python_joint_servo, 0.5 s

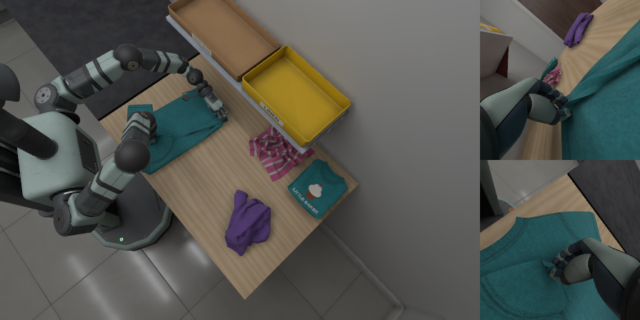R joints 127 -9 58 108 27 -21 -73, 324 83 847, 9 -37 -93, -26 89 -38, 10, tips 12 27 105, 17 49 105, 3 50 105, -10 50 102. L joints 107 11 1 62 -52 -16 -48, 632 100 846, 17 -30 -94, -39 85 -34, 11, tips 13 -28 105, 18 -51 105, 3 -52 106, -10 -52 102. Torso joints 652. Base. Camera 464 -465 1963, 16 29 -95, 94 -34 6
right.servo_j([2.224, -0.152, 1.007, 1.890, 0.477, -0.370, -1.277])
right.gripper.move(0.010)
right.move_thumb(0.012, 0.027, 0.105)
right.move_index(0.017, 0.049, 0.105)
right.move_middle(0.003, 0.050, 0.105)
right.move_ring(-0.010, 0.050, 0.102)
left.servo_j([1.875, 0.198, 0.021, 1.082, -0.912, -0.272, -0.840])
left.gripper.move(0.011)
left.move_thumb(0.013, -0.028, 0.105)
left.move_index(0.018, -0.051, 0.105)
left.move_middle(0.003, -0.052, 0.106)
left.move_ring(-0.010, -0.052, 0.102)
torso.move(0.652)
base.move(0.000, 0.000, 0.000)

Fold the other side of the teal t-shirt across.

right.servo_j([2.214, -0.199, 1.057, 1.839, 0.512, -0.390, -1.252])
right.gripper.move(0.019)
right.move_thumb(0.012, 0.024, 0.105)
right.move_index(0.017, 0.055, 0.105)
right.move_middle(0.004, 0.055, 0.105)
right.move_ring(-0.010, 0.056, 0.102)
left.servo_j([1.898, 0.237, -0.006, 1.114, -0.944, -0.286, -0.862])
left.gripper.move(0.020)
left.move_thumb(0.013, -0.024, 0.105)
left.move_index(0.018, -0.055, 0.105)
left.move_middle(0.003, -0.055, 0.105)
left.move_ring(-0.010, -0.055, 0.102)
